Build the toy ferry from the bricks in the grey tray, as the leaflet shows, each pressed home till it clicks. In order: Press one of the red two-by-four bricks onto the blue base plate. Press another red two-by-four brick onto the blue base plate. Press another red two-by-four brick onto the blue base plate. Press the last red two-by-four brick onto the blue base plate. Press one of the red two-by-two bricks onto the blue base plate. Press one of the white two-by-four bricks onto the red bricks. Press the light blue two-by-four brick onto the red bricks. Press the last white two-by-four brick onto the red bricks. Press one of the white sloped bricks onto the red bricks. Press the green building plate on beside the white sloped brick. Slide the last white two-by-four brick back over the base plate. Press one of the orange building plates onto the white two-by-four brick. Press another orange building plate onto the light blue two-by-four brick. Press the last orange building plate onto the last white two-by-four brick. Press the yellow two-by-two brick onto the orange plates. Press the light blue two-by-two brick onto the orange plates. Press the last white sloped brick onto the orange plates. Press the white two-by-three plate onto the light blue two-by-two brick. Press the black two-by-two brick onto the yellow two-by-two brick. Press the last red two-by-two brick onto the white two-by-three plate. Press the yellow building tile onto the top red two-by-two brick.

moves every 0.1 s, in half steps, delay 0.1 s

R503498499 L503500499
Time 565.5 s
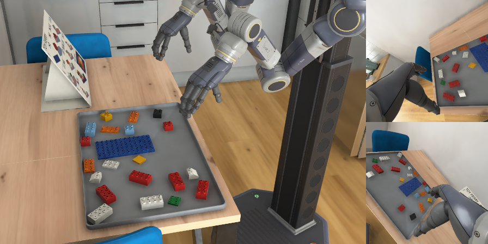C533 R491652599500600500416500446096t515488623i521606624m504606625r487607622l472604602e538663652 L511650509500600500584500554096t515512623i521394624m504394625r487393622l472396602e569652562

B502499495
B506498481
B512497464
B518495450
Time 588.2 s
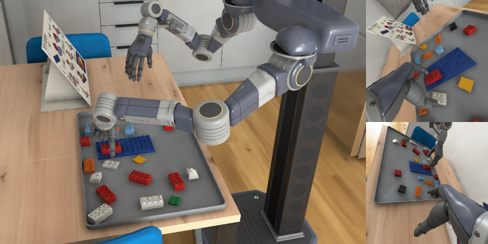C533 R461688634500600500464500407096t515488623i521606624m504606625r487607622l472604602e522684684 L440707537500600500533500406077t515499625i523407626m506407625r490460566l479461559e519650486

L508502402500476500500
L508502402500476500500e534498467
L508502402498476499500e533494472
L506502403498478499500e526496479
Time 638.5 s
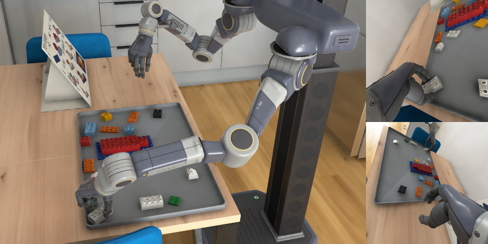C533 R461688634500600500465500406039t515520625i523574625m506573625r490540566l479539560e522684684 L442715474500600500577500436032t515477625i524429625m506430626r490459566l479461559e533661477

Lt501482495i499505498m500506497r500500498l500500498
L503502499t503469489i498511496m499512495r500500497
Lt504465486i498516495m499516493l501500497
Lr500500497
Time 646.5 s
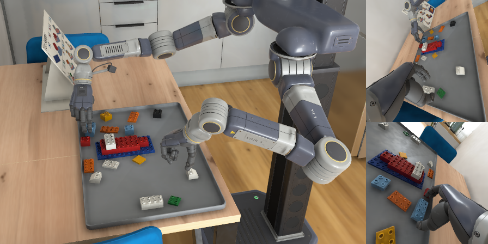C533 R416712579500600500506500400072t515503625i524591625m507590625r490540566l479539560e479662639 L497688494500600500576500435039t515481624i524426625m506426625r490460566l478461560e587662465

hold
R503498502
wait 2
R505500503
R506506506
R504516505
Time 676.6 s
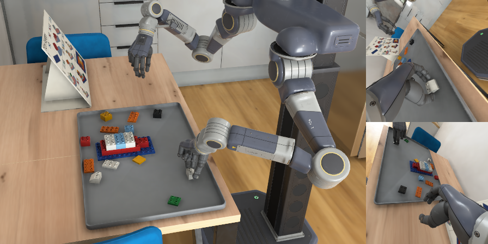C533 R461688634500600500465500406037t515521624i523573626m506572626r490540566l479539560e521685683 L507716521480598495526500403034t515478624i524429625m506430626r490459566l479460560e593676474

Lt501496499m500504499
L501502498t502481495i499508498m499510496r500500498l500500498
Lt503469488i498514495m499515492r500500497
Lt504466486i498516495m499517492l501500497
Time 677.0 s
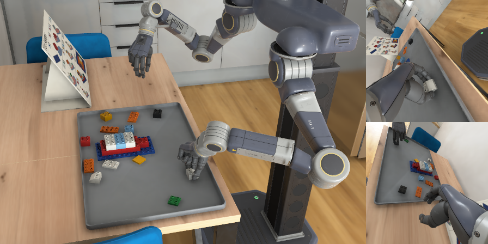C533 R461688634500600500465500406037t515521624i523573626m506572626r490540566l479539560e521685683 L507718521480598495526500403028t515475624i524432625m506433626r490459565l479460559e593676475

L503500499t504466486i498517495m499518492r500500497
Lt504466486m499519492r500500497l501500498
L502496501l500500498
L497484505t503468488m500518493r499500497l500500498
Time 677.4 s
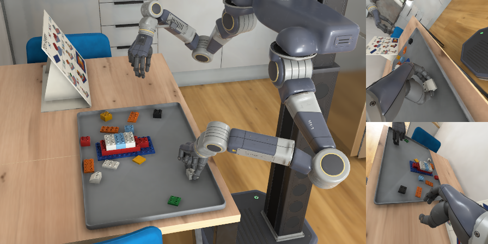C533 R461688634500600500465500406037t515521624i523573626m506572626r490540566l479539560e521685683 L507718521480598495526500403025t515474624i524433625m506433625r491459562l479460556e594676475

L487474513t502471489i498516495m500517493l500500498
L463476533t502473491i498514496m500515494r500499497l500500498
L441482552500502500500t502475492i498513497l500499498
L430486562t502477493i498512497m499514495r500499498l500499498
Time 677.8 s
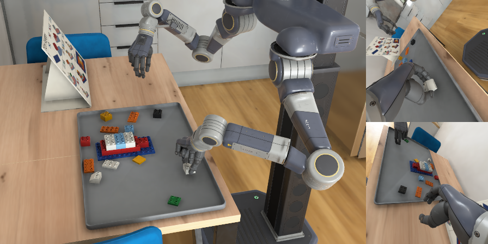C533 R462688634500600500465500406037t515521624i523573626m506572626r490540566l479539560e521685683 L503714524480598495526500403026t515474624i524433625m507433626r490460559l479460554e587676473

L427486567499502502500t502478493i499511497m499513495r499499498e387492497
L427486567499504502500t501479494i499510497m499512496l500499499
L427486567m499511496r500499499l500499499
L424486567502502501500t502478493m499512495r500498499
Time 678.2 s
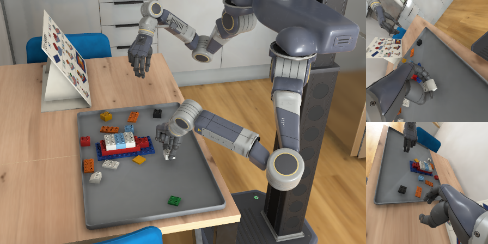C533 R461688634500600500465500406037t515521624i523573626m506572626r490540566l479539560e521685683 L486711538480598495524499403026t515475624i524433625m506434626r490458556l478459552e561675472

L425484566501502503500t502476493
L429484563501502503500t502475492i498511497m500513495e406474536
L435488558t503473491i498512496
L455504539m500514494
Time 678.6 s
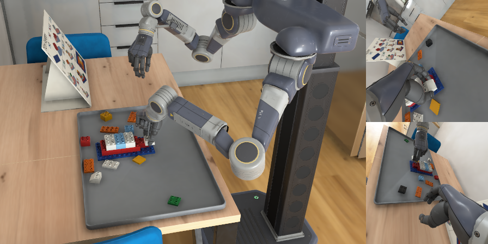C533 R461688634500600500465500406037t515521624i523573626m506572626r490540566l479539560e521685683 L469708553480598495522499402026t515475624i524433625m506434626r490457556l478458551e539671479

L478520519
L494518506i499513496
L502512501t503472490
L501506498
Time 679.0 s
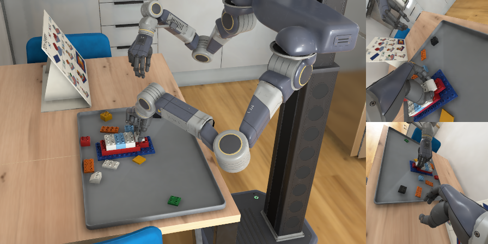C533 R461688634500600500465500406037t515521624i523573626m506572626r490540566l479539560e521685683 L462710559480598495522500402026t515475624i523434625m507434625r490457556l478458551e532670484

L502504497500502500500
hold
hold
hold
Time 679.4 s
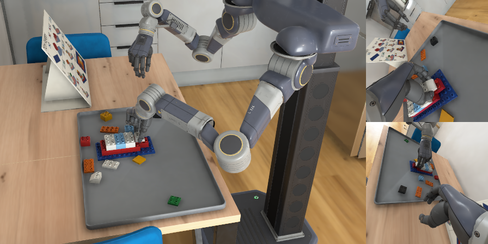C533 R461688634500600500465500406037t515521624i523573626m506572626r490540566l479539560e521685683 L462711559480598496521500402026t515474624i524434625m507434625r490457556l478458551e532671484

L499502494500498500500
L497500491500496500500
L497502491
hold
L502502497t503473491
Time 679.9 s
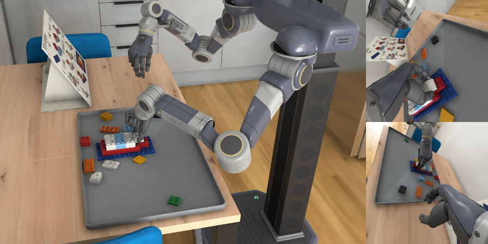C533 R461688634500600500465500406037t515521624i523573626m506572626r490540566l479539560e521685683 L462711558480598496523500403026t515474624i524434625m507434625r490457556l478458551e532671484

L504504498
L504510498
L502518497
L502526497498500499500
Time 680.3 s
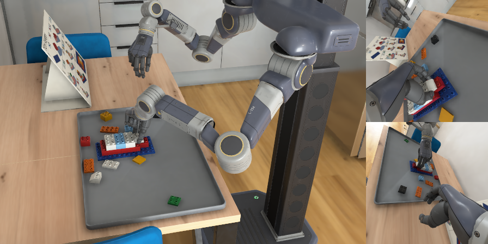C533 R461688634500600500465500406037t515521624i523573626m506572626r490540566l479539560e521684683 L462711558479598496523501403026t515474624i524434625m507434625r490457556l478458551e533671484

L502532497
L501532498
Lt504471490m499515494
L501532496t504470490i498514496m499516494
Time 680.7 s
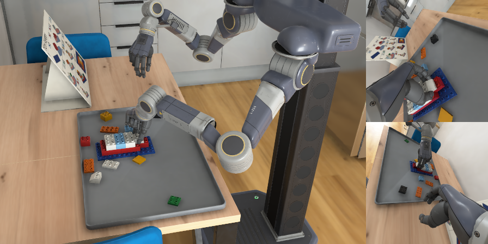C533 R462687634500600500465500406037t515521624i523573626m506572626r490540566l479539560e521684683 L462711558478598495524500403026t514474624i524434625m507434625r490457556l478458551e533672484

Lt504469489
hold
hold
L501536496
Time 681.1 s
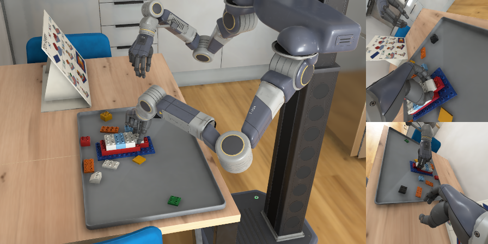C533 R462688634500600500465500406037t515521624i523573626m506572626r490540566l479539560e521685683 L462712558479598494524500403026t514474624i524434625m507434625r490457556l478458551e533671484

L501538496
hold
hold
hold
hold
